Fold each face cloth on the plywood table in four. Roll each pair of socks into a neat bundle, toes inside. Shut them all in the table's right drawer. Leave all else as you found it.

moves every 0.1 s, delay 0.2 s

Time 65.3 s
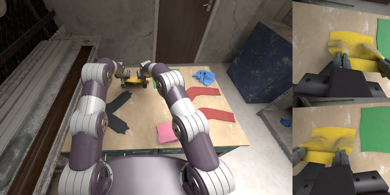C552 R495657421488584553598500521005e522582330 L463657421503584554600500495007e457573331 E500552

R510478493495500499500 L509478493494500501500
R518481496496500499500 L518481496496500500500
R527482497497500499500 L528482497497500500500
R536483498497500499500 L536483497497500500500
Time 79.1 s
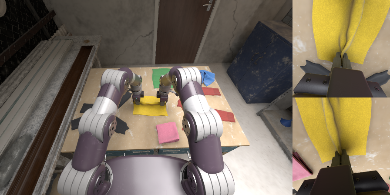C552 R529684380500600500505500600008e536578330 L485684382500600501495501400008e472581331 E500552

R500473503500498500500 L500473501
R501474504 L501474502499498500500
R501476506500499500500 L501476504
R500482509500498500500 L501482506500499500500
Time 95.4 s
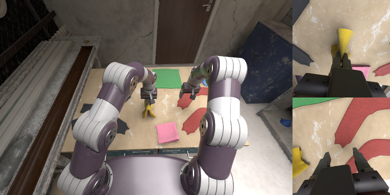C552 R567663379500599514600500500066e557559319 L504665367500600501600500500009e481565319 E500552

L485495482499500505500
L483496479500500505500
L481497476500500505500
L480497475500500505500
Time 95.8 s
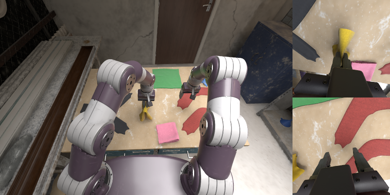C552 R567663379500599514600500500066e557560319 L498663361494600500600506500009e479560315 E500552

L480497474499500505500
L481497474499500506500
L481498474500499506500
L482498474500499505500
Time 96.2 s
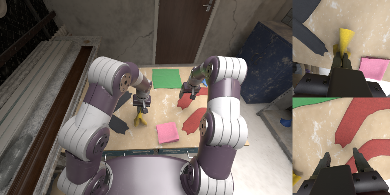C552 R567663379500599514600500500066e557560319 L490662350487599500599513500009e477554309 E500552

L483499475499500505500
L484499477499500508500
L484500477499500511500
L485500477500500513500
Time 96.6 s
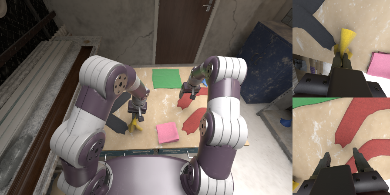C552 R567663379500599514600500500066e557560320 L483662340480598500598520500009e475550304 E500552

L486501477500500514500
L488503481499500514500
Re500502501 L491505487499500514500e518509506
L499509492500500512500
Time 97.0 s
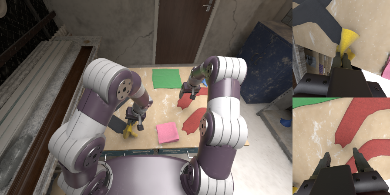C552 R567663379500599514600500500066e557560320 L477663331462592500592538500009e478550301 E500552

L507514496500500510500
L510514498500500508500
L510511498500500505500
L506507498
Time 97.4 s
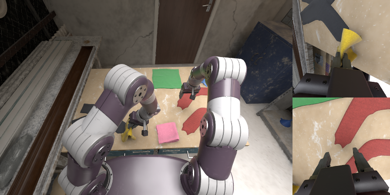C552 R567663379500599514600500500066e557560319 L477668328446584500584554500009e487556303 E500552

hold
hold
hold
L499499499500500501500
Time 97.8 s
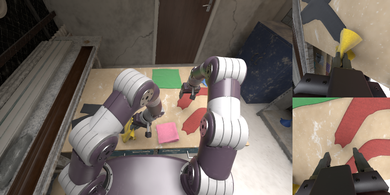C552 R567663379500599514600500500066e557560319 L480670328444583500583556500009e492560305 E500552

hold
L500499499
L502499499
L506499499
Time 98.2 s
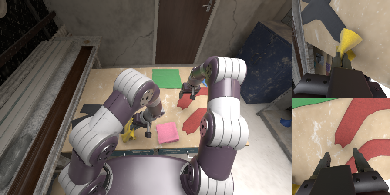C552 R567663379500599514600500500066e557560319 L480670328444583500583556500009e492561305 E500552

L510500500
L513500500
L514500499
L514500499
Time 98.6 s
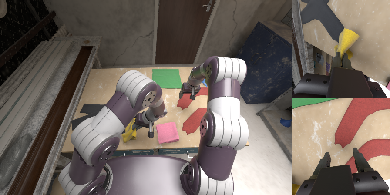C552 R567663379500599514600500500066e557560319 L483670328444583500583556500009e493561304 E500552

L513502499
L512503499
L512505500500500499500
L511508500
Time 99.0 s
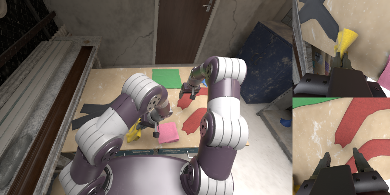C552 R567663379500599514600500500066e557560319 L490671328444583500583556500009e497563304 E500552

L509508500501500499500
L506506500
L502502499
hold
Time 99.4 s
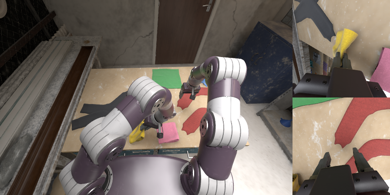C552 R567663379500599514600500500066e557560319 L495674328445583500583555500009e500567304 E500552

L499499499
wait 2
L502501499500500500500
L505503499500500499500
L508506500
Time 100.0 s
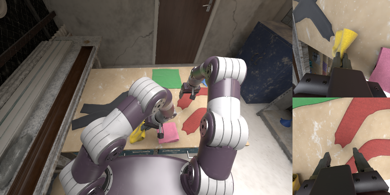C552 R567663379500599514600500500066e557560319 L495675328445584500584555500009e500567304 E500552

L510508500500500498500
L510510499
L510510500500500498500
L509510500500500498500
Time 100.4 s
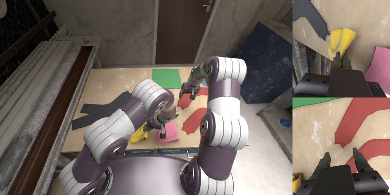C552 R567663379500599514600500500066e557560319 L499678328447585500585553500009e502570304 E500552

L509511500500500498500
L508512500501500498500
L507511500501500497500
L505509500
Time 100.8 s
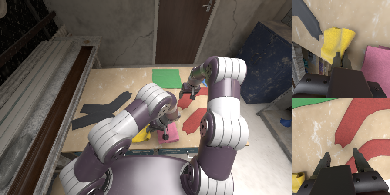C552 R567663379500599514600500500066e557560319 L504683329449586500586551500009e505574305 E500552

L503507500
hold
L500501499500500499500
hold
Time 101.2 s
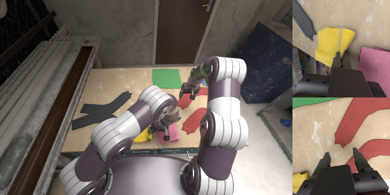C552 R567663379500599514600500500066e557560319 L506687329450587500587550500009e507578305 E500552

hold
hold
L499499499500500500533
hold
hold
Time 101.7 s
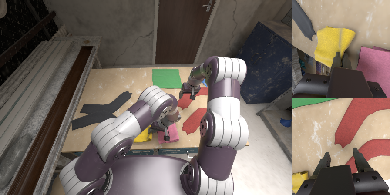C552 R567663379500599514600500500066e557560319 L506687329451587500587549500009e507578306 E500552

hold
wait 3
L502497500500500499500
L505495500
L507491499500500498500
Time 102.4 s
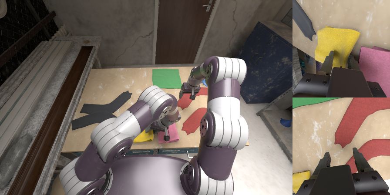C552 R567663379500599514600500500066e557560319 L506687329451587500587549500042e507578306 E500552

L508487499500500497500
L506483500500500496500
L503478502500500494500
L500471509500500491500
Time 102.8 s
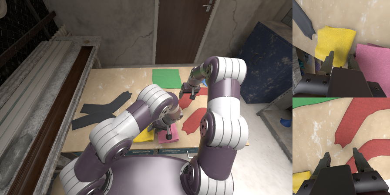C552 R567663379500599514600500500066e557560319 L510683329454589500589546500042e506575304 E500552

L498466518500500488500
L497469524501500487500
L497476527501501488500
L496485530502504490500
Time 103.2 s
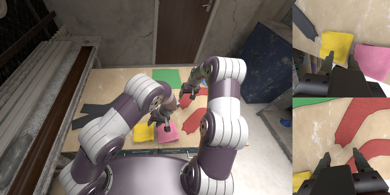C552 R567663379500599514600500500066e557560320 L510670335468595500595532500042e498564304 E500552

L495492533504506491500
L494495537505507492500
L493495541505507492500
L492496545505507492500
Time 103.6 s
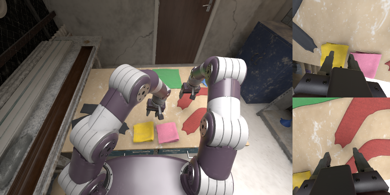C552 R567663379500599514600500500066e557560319 L508665349483598505598517494042e489558306 E500552

L492498546505506492500
L493499540504505493500
L495498530503504495500
L497499515
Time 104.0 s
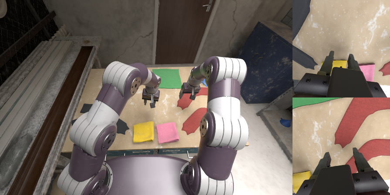C552 R567663379500599514600500500066e557560319 L506664368496599512599505485042e483561314 E500552

hold
L499499499
L499499499501500500500
hold
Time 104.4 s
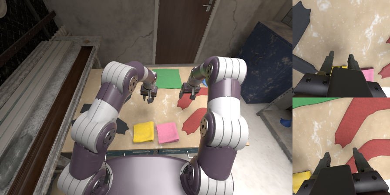C552 R567663379500599514600500500066e557560319 L505664374500599513598503483042e480563317 E500552

hold
B500499500
B503492500
B508478500
B514464501
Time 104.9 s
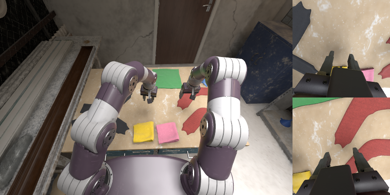C552 R567663379500599514600500500066e557560319 L505664374500599514598503483042e481563317 E500552

B517455501
L505500501 B519451500
B518452500
B515460501
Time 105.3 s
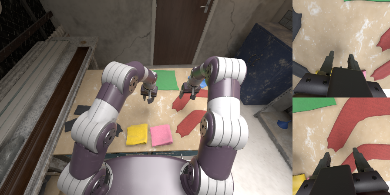C552 R568663380501599514600500500066e558560320 L505664375500599514598503483042e481564318 E500552

B510472501
B505488500
hold
hold
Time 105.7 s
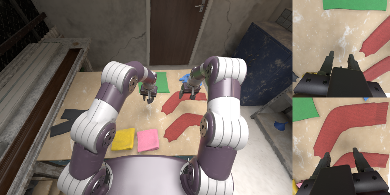C552 R566664379500599514600500500066e555560318 L503664374499599514598503483042e478563316 E500552

hold
hold
hold
hold
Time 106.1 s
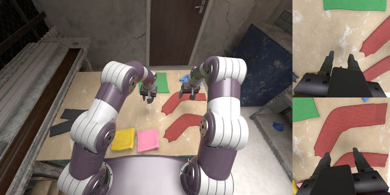C552 R567663379501599514600499500066e558560319 L505663374500599514598503483042e481563317 E500552

hold
hold
hold
R492503508502500500490 L497503509502500499514
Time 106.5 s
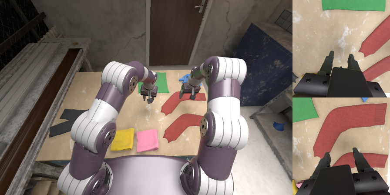C552 R567663379500599514600500500066e557560319 L505664374499599514598503483042e480563317 E500552

R483508519505499500500 L495508521505500499500
R474514529507499500500 L492513534507500498500
R468516536509499500500 L490516542509500498500
R466517537511499501500 L489517543511500498500
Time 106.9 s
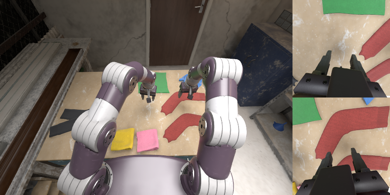C552 R564665384500599517600500500056e555562322 L504665379500598517599503483056e480566320 E500552

R468516536512498501500 L490516541511501497500
R471515533512498501500 L492515538511501497500
R473514530511498501500 L492514535512500498500
R476513528511499501500 L493513531512500498500
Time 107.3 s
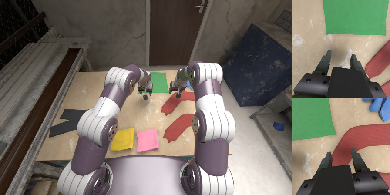C552 R551673399499595531600500502056e549572328 L500673397504595530598501483056e478577327 E500552

R480512525512499500500 L495512528511500497500
R483511521512498500500 L496511524511500497500
R487510518511498501500 L497511520511501498500
R493509514509499501500 L498510515509500498500
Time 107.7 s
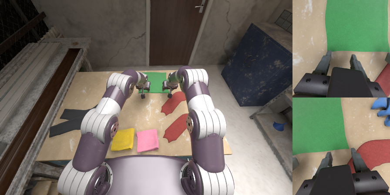C552 R540680412498589545600500504056e543582332 L497679411507589544598501483056e475587331 E500552

R497510510507499500500 L499509510507500498500
R498509507505499500500 L500508507
R499509506 L499510505502500500500
R500508505 L499509505
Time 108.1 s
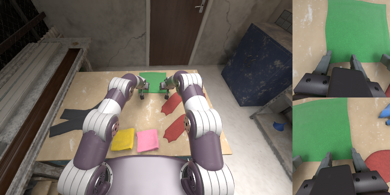C552 R537684418497583556600500506056e542589334 L497684419510583555598500482056e474594333 E500552

R500508504 L500508504
R500507503 L500506503
R500506501 L500505501
R500503501 L500505500
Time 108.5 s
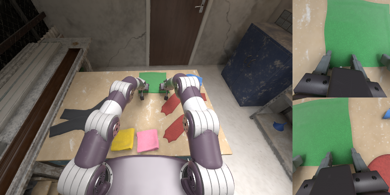C552 R537689421496582557600500507056e542594336 L496689421510582556598500482056e474600334 E500552

R500502500 L500503499
hold
R499502500
hold
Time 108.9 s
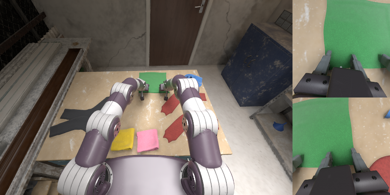C552 R537691422496582557600500507056e542597337 L497690423510582557598500482056e474602336 E500552

hold
R497502499499500500490 L503503499500500500490
R494502499499500500490 L505503499500500500490
R495502499500500500493 L504503498499500500493
